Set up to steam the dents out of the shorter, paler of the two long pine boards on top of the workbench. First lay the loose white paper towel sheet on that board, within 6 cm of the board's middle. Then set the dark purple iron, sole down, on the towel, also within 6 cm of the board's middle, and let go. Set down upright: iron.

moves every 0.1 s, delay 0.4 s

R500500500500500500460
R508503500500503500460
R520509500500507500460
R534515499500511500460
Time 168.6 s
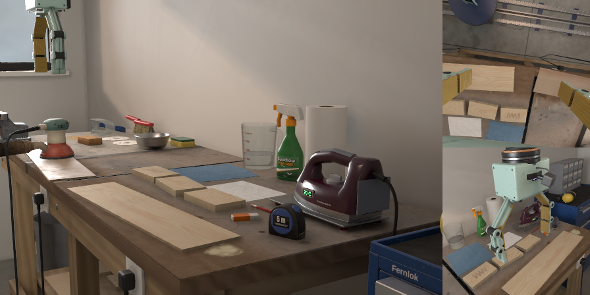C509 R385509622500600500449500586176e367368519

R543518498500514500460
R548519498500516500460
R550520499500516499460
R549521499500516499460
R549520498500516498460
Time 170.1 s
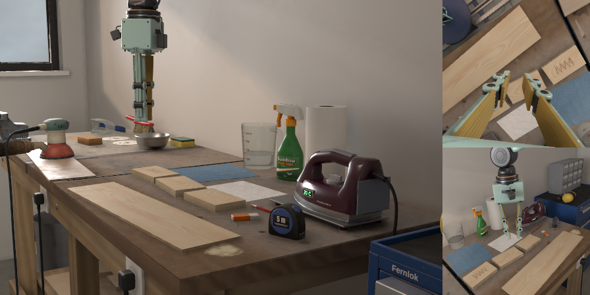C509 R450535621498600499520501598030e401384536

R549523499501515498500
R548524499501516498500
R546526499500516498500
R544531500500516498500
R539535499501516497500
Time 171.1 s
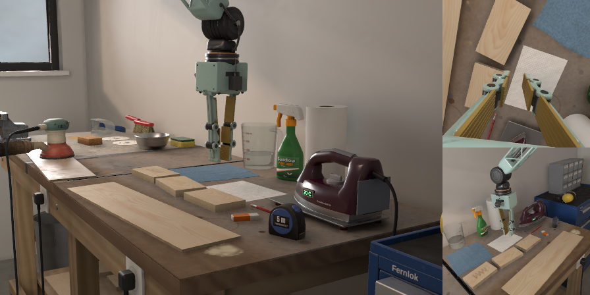C509 R500564619498600499573502569030e436410547

R502510500
R500503500
hold
R500500501
hold
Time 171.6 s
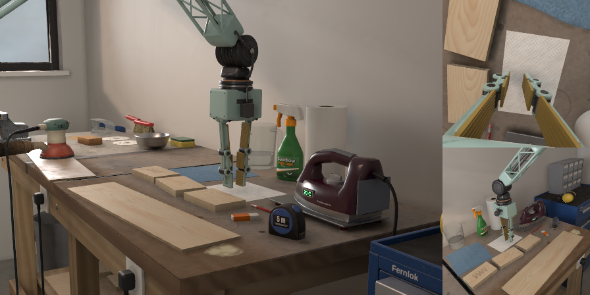C509 R508579619499600500582501557030e445423551

R500501499
R499503498
R498505498
R498506498
R498505498
R499504498
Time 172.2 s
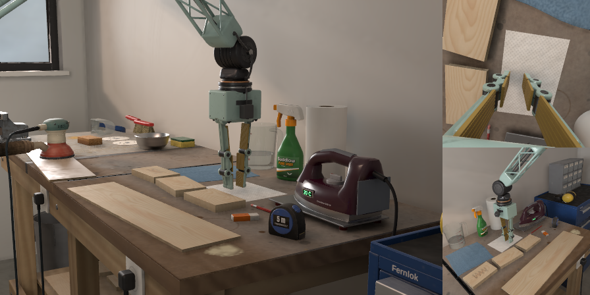C509 R508580620500600500582500558030e445423551

R500504499
R500505500
R500500500
hold
hold
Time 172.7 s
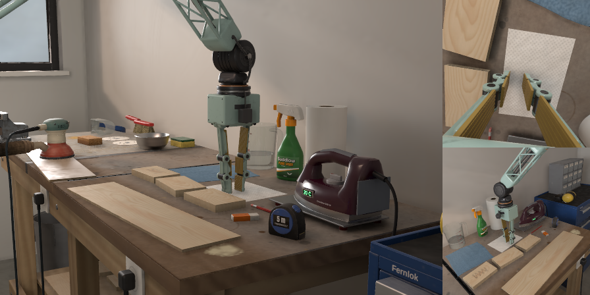C509 R507582618500600500582500558030e445423551

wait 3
R500501500
R500502500500500500490
R500503500500500500490
R500504500500500500490
R500504500500500500490
R499504500500500500490
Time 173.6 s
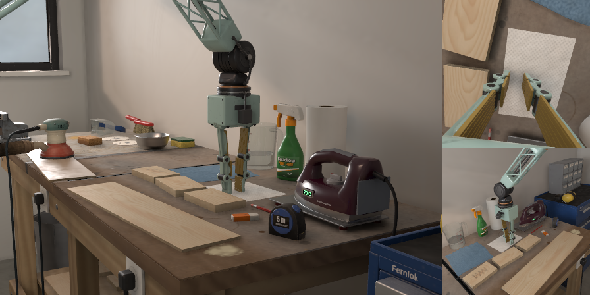C509 R507583618500600500582500558030e445423551

R499504500500500500490
R500503500500500500494
R500503500500500500495
hold
hold
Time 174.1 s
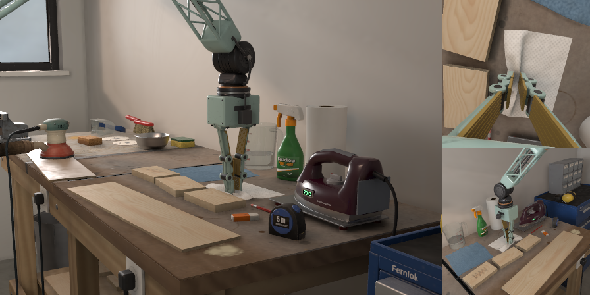C509 R507583618500600500582500558009e445423551

hold
R500490500
R500476500
R500463500
R500458500
R497454497
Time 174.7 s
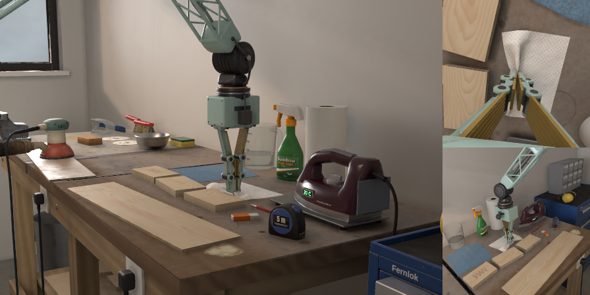C509 R507583618500600500582500558002e445423551

R492451493
R481458484
R470470475
R462483469
R459494465
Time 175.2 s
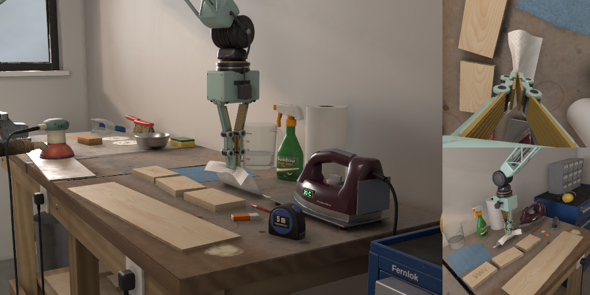C509 R506564618500600501582499558002e440413546

R458500464
R457500464
R457502464498499502500
R457506465
R457512466
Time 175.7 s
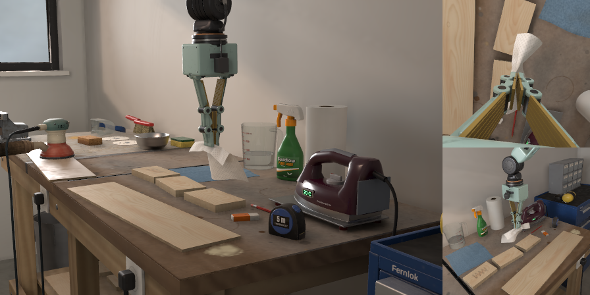C509 R490550604502600502582498557002e426394533

R458517468
R460523470
R461527472
R462528474
R465526476
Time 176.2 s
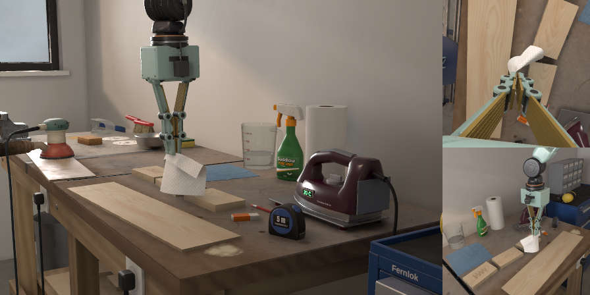C509 R467552585502600501581498558002e413381522

R474527481
R483528487
R494528495
R502524501
R505518504
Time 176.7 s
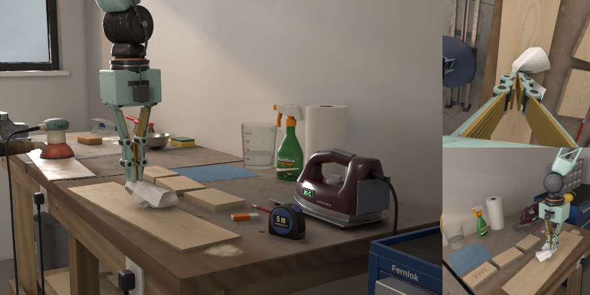C509 R446566570501600501581499558002e409379523

R503513503
R502506501
hold
R500499500
hold
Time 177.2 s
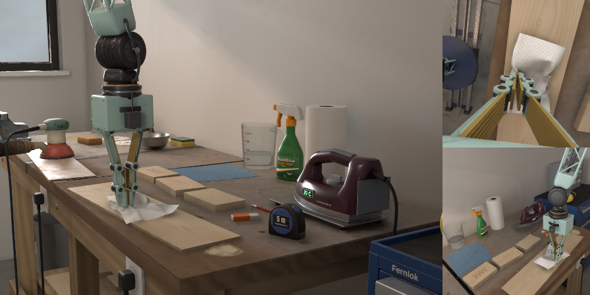C509 R443580567500600500581500558002e415387531

hold
hold
R500500500500500500530
hold
hold
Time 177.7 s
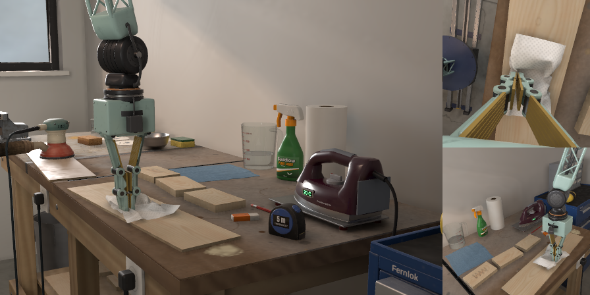C509 R443582567500600500581500558002e416388532

hold
hold
hold
hold
hold
hold
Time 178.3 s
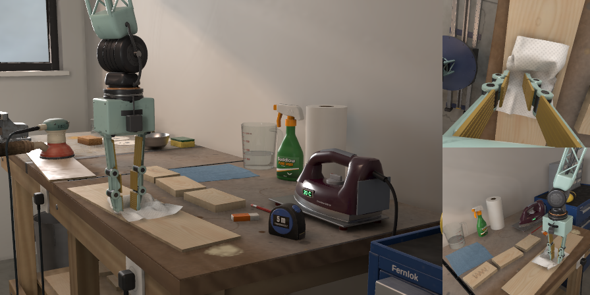C509 R443581567500600500581500558032e416388532

R500493500
R501482500
R506471499
R514465499500501500538
R528468498
R540473496
R547479496500501500500
